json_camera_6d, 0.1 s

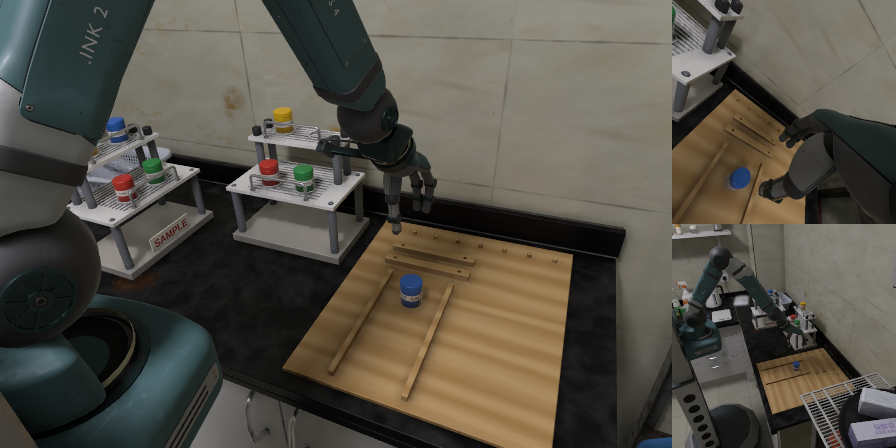R 121 -15 777, 12 86 49, 61 -45 65, 64, tips 15 7 124, 24 86 126, 6 86 125. Base. Camera 601, -6 -84 -53
{"arm": {"position": [0.121, -0.015, 0.777], "rotation": [-0.782, -0.226, 0.580, 0.612, -0.451, 0.649], "gripper": 0.064, "thumb": [0.015, 0.007, 0.124], "index": [0.024, 0.086, 0.126], "middle": [0.006, 0.086, 0.125]}, "base": [0.000, 0.000, 0.000]}

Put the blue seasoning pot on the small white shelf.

{"arm": {"position": [0.129, 0.032, 0.800], "rotation": [-0.776, -0.231, 0.588, 0.621, -0.448, 0.643], "gripper": 0.065, "thumb": [0.015, 0.007, 0.124], "index": [0.024, 0.086, 0.126], "middle": [0.006, 0.087, 0.125]}, "base": [0.000, 0.000, 0.000]}
